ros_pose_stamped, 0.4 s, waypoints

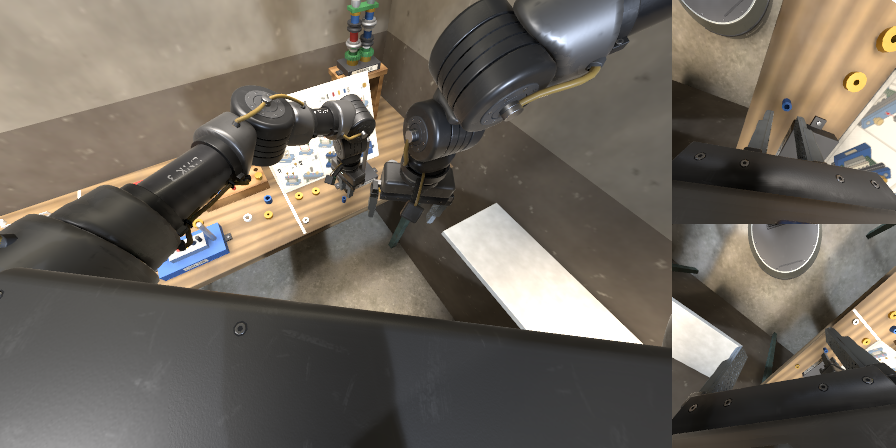R 375 -97 298, 0 0 -100, 0 100 0, 110. L 598 28 65, 0 0 -100, 71 70 0, 30. Base. Camera 115 7 702, 48 6 -88, 12 -99 0
right_pose: {position: {x: 0.3752, y: -0.0965, z: 0.2979}, orientation: {x: 0.000, y: -1.000, z: 0.000, w: 0.000}}
right_gripper: {position: 0.1100}
left_pose: {position: {x: 0.5978, y: 0.0278, z: 0.0646}, orientation: {x: 0.387, y: 0.922, z: 0.001, w: 0.000}}
left_gripper: {position: 0.0300}
base: {forward: 0.0000, left: 0.0000, turn_left: 0.000}

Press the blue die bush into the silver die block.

right_pose: {position: {x: 0.3751, y: -0.0960, z: 0.2978}, orientation: {x: 0.000, y: -1.000, z: 0.000, w: 0.000}}
left_pose: {position: {x: 0.5981, y: 0.0299, z: 0.0612}, orientation: {x: 0.387, y: 0.922, z: 0.001, w: 0.002}}
base: {forward: 0.0001, left: 0.0000, turn_left: 0.000}
